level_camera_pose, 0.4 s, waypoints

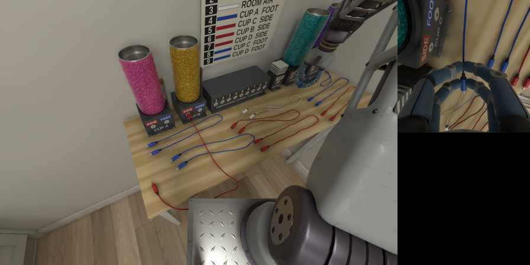R 480 427 584, 0 100 1, 74 0 -68, 0, tips 19 -7 144, 18 6 143, -18 10 145, -18 -12 145. Base. Head 0 55. Camera 493, 0 82 58, 100 0 0
R620607396500600501574500432000t500500500i500500500m500500500r500500500 B500500500 E500500

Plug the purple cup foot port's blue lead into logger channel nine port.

R611602391500600501600500504000t500515492i500481489m500474486r500527486
